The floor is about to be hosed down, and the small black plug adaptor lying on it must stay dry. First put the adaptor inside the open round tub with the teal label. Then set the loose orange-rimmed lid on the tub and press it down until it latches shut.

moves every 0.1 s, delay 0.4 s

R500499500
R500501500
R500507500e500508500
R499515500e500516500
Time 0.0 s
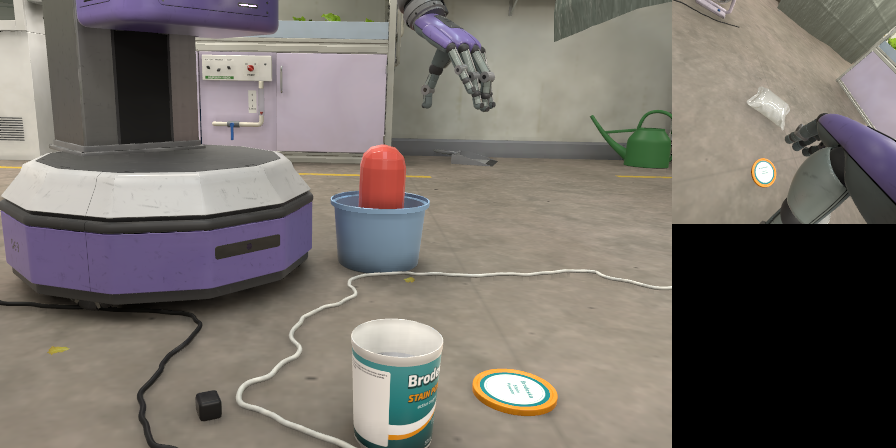C513 R547504483500600500568500427093t515490622i521603619m504605623r487605619l472601598e503446510

R499522500e500523500
R500527500e500527499
R500526500e500526500
R500520500e500521499
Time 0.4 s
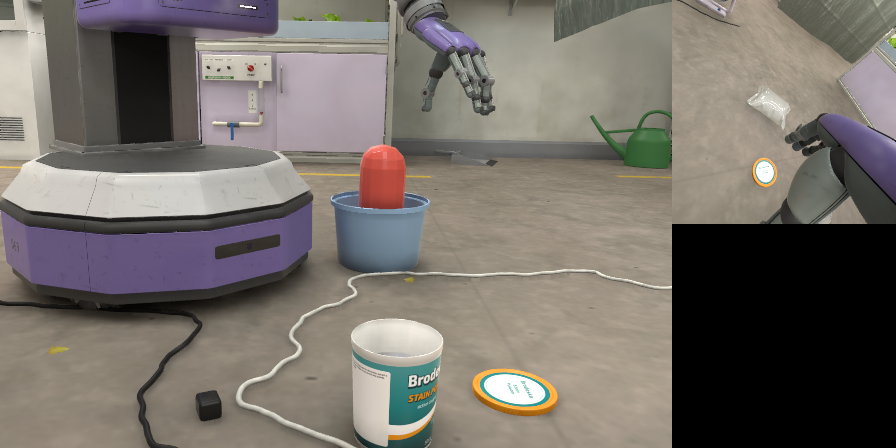C513 R547507483500600500568500427093t515490622i521603619m504605623r487605619l472601598e503450510

R499519500e500520500
R499521500e500523500
R500523500e500524500
R500522500e500523500
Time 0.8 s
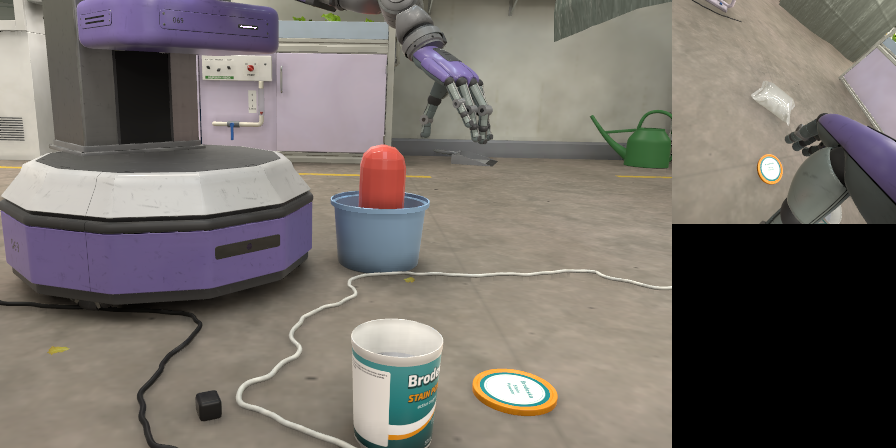C513 R547518483500600500568500427093t515490622i521603619m504605623r487605619l472601598e503460510

R500519500e500520500
R499512500e499514500
hold
hold
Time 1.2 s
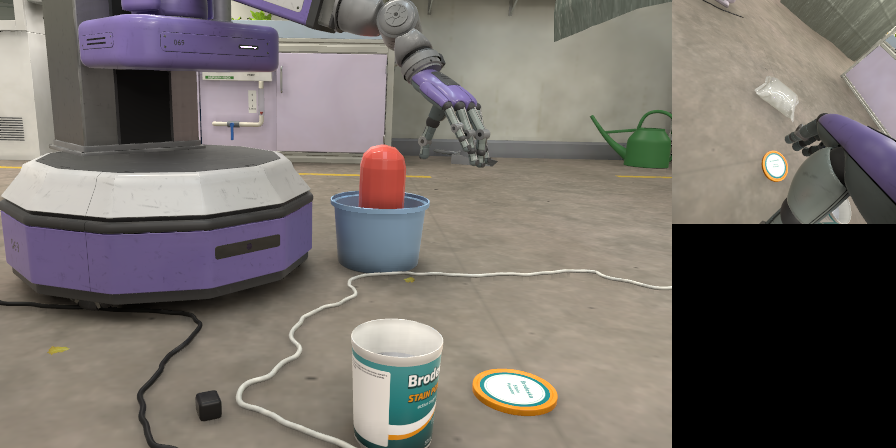C513 R547527483500600500568500427093t515490622i521603619m504605623r487605619l472601598e503469510

R500499499
hold
hold
hold
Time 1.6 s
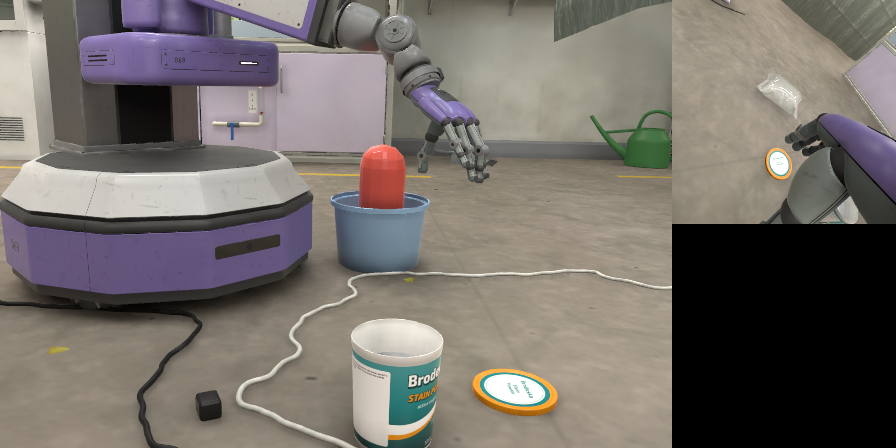C513 R547530483500600500568500427093t515490622i521603619m504605623r487605619l472601598e503473510

hold
Ri501500500r500493502l500498501
Ri502500500m501500500r500464501l501481507
Ri502500500m502500500r501442485l504457503
Rm502500500r503439464l509440482
Rr504461462l509452467
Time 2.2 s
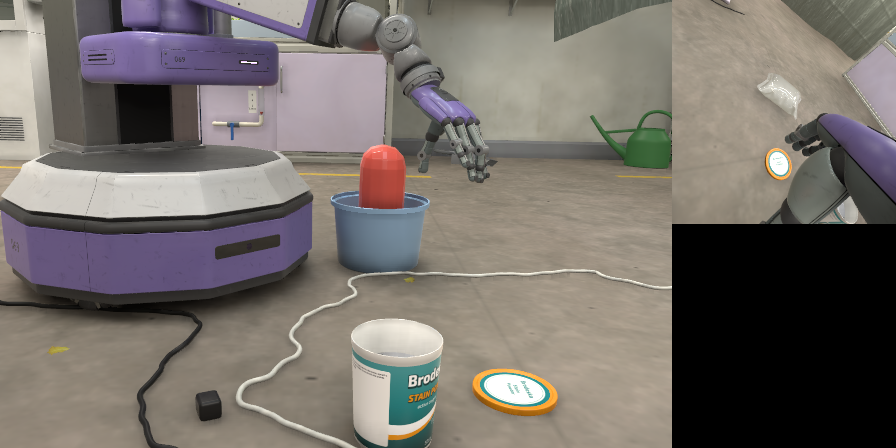C513 R547530483500600500568500427093t515490622i521603619m504605623r487604620l472601599e503473510

Rr503484472l507474470
Rr501497489l503492483
Rr500499495l502498495
R495502495500504500500t500502500m500499500r500499497l501499498
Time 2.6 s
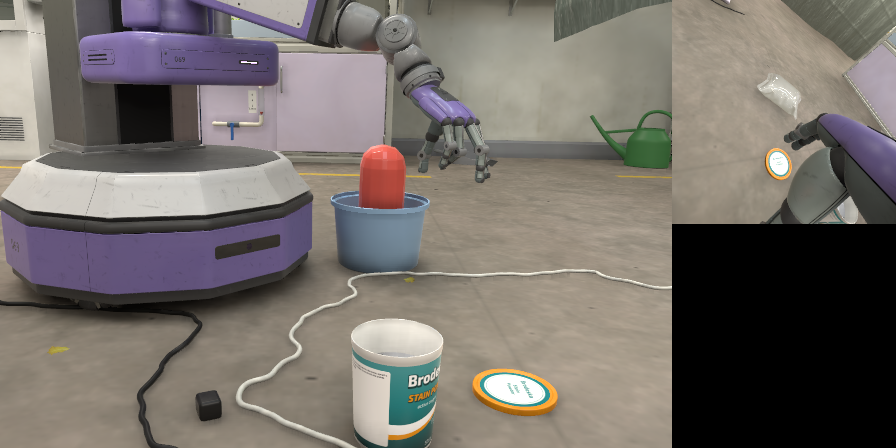C513 R547530483500600500568500427093t515490622i523603619m506605623r490536592l479540588e503473510

R488506487500510500500t500508502i500497501m500496501r500499496l501500498
R482510479500516500500t500502500i500499501m500498500r500499498l500500499
R478512475500519501500t500503500i500496502m500496500
R476513474500520501500t500501499i500498501
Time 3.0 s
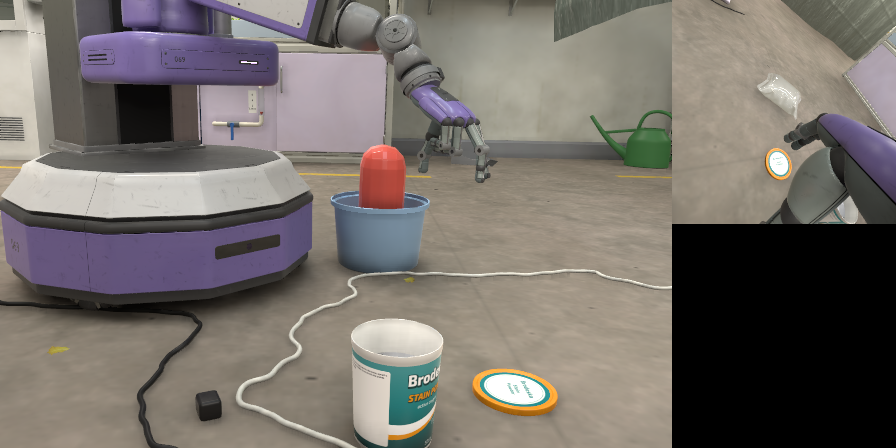C513 R546531482500600500567500426093t515490622i523603619m506605623r491532580l482532571e503473510

R475513474500520501500t500503499i500496501m500496499
R475512474500521501500t500503500i500496502m500496500
R475513474500521501500t500505500m500495500
R474513474500521501500t500505500i500494501m500494500
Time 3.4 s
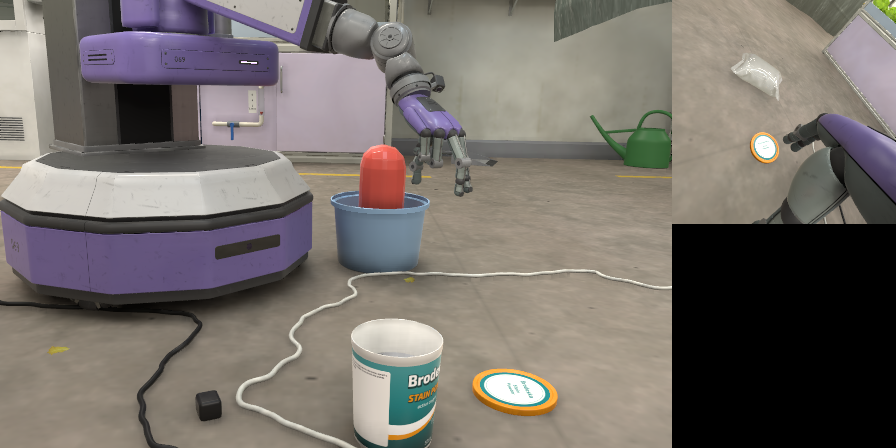C513 R538536473499600501547501412090t515495622i523600620m506601623r491531578l482532570e501477506

R474513475500520502500t500505500i500496501m500495500
R473513475500520502500t500504500i500494501m500495500
R472513475500521502500t500504500i500494501m500495500
R472513476500521501500t500507500i500492501m500495500
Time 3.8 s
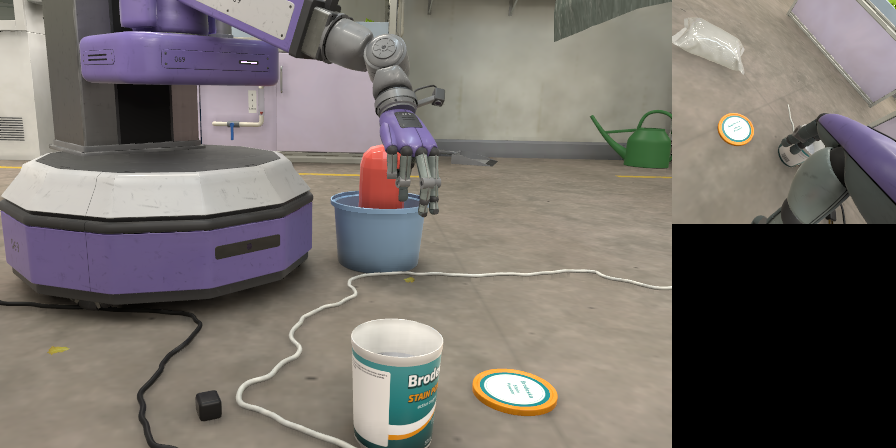C513 R527541463499600502519502402080t515500622i523595622m506595623r491531578l482532570e499481500

R472513475499520501500t500504500i500494500m500495500
R471513475499520501500t500505500i500495500m500495500
R471513476500521502500t500507500i500496500m500495500
R471513476500521502500t500509500i501495500m500495500
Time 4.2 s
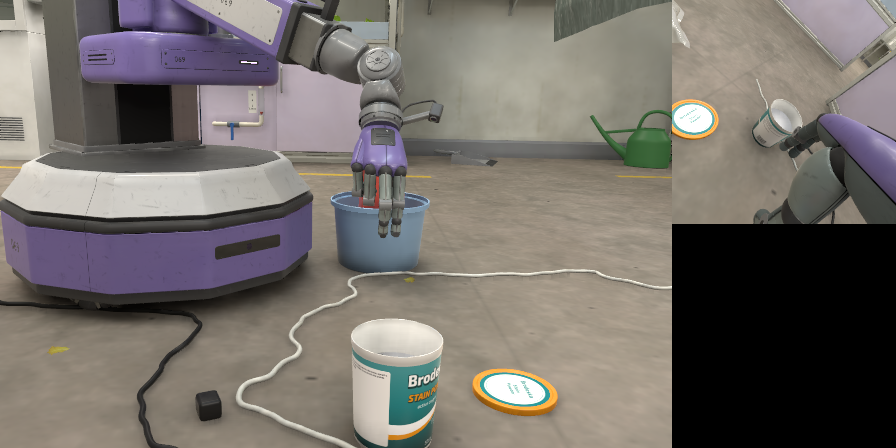C513 R516547453498600503490503401068t515505622i523587623m506589623r491531578l482532570e497486493

R471513477500520501500t500505500m500495500
R470513477500520501500t500501500i500497500m500495500
R469513477500520501500t499500500
R469513477500521502500t500501500
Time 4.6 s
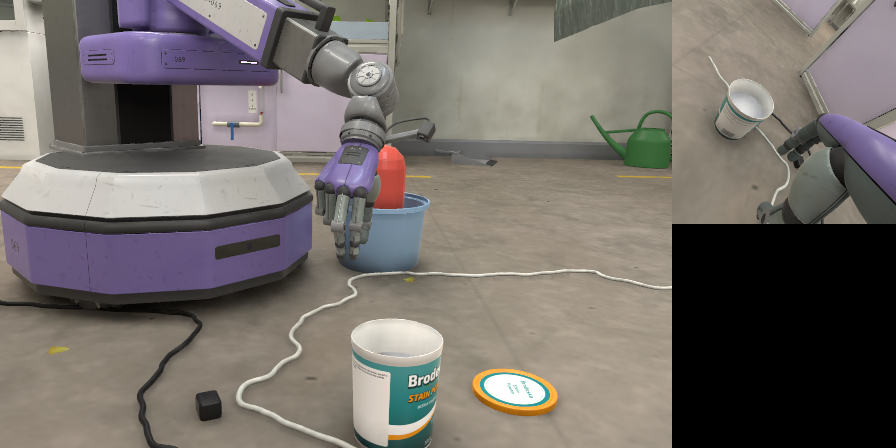C513 R504552443497600504462502408054t515513622i523581623m506583623r491531578l482532570e495491483

R469513477500521501500i500498500m500498500r500500499
R469512478500520501500t501509499i500495500m500495499r500499497l501500498
R468513478500520501500t500501500i500501500m501501500r500500499l501500501
R467513478500520502500i500502500
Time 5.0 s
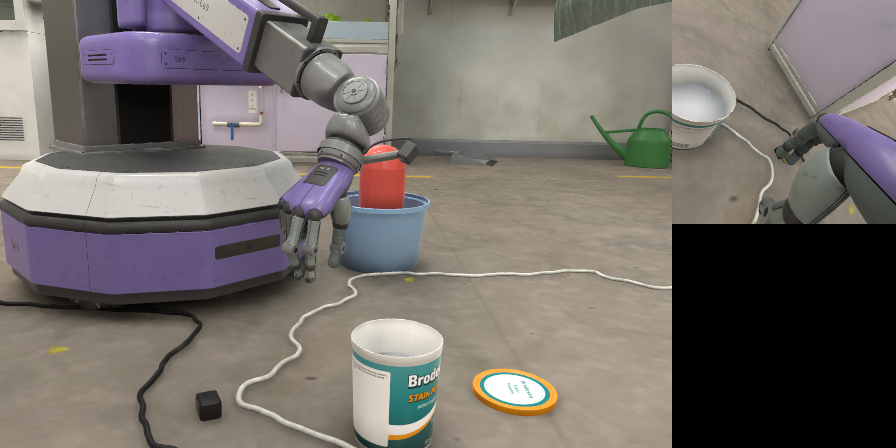C513 R492558434498600505437502422048t515516622i524578623m506578623r491531578l482532570e492496471

R467513478500521502500
R468512479500517501500m500501500
R469512480500511501500
R472510483500506501500
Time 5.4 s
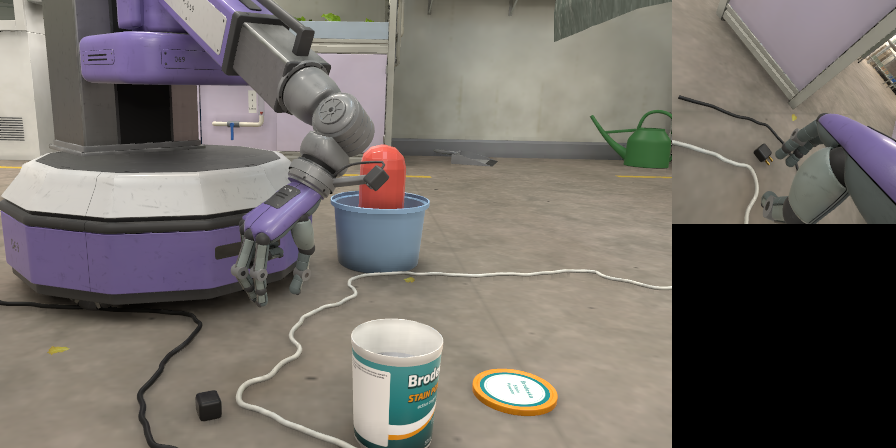C513 R478563425498600506417502444044t516519622i524577623m506577623r491531578l482532570e487501458

R476509486
R484505491
R493502496
hold
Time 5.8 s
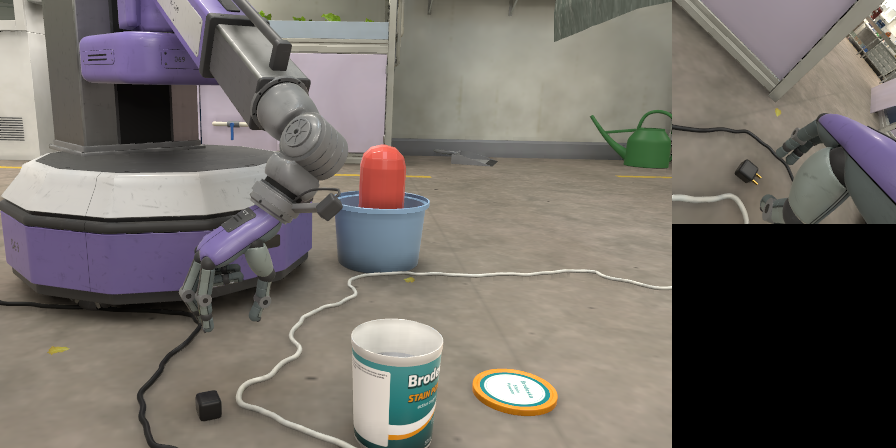C513 R466569417498600507408501460046t515517622i524578623m507578623r491531578l482532570e479506447

hold
hold
R501501499
R501511498
